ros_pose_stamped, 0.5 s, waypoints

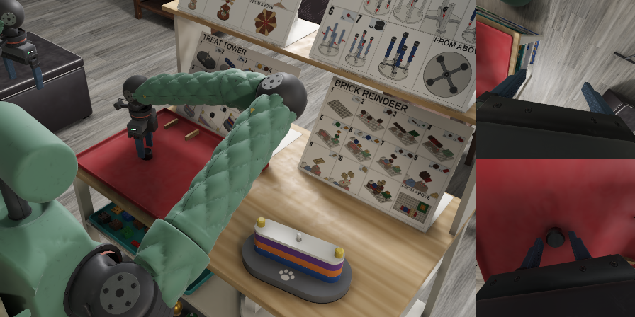R 622 196 39, 0 0 -100, 97 26 0, 50. L 517 552 226, 0 0 -100, 0 100 0, 110. Camera -339 -710 989, 68 40 -61, 52 -86 1
right_pose: {position: {x: 0.6224, y: 0.1965, z: 0.0389}, orientation: {x: 0.608, y: 0.794, z: 0.000, w: 0.000}}
right_gripper: {position: 0.0504}
left_pose: {position: {x: 0.5170, y: 0.5518, z: 0.2263}, orientation: {x: 0.000, y: -1.000, z: 0.000, w: 0.001}}
left_gripper: {position: 0.1100}

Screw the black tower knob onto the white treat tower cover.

right_pose: {position: {x: 0.6224, y: 0.1964, z: 0.0249}, orientation: {x: 0.609, y: 0.793, z: 0.001, w: 0.001}}
right_gripper: {position: 0.0254}
left_pose: {position: {x: 0.5169, y: 0.5518, z: 0.2262}, orientation: {x: 0.000, y: -1.000, z: -0.001, w: 0.001}}
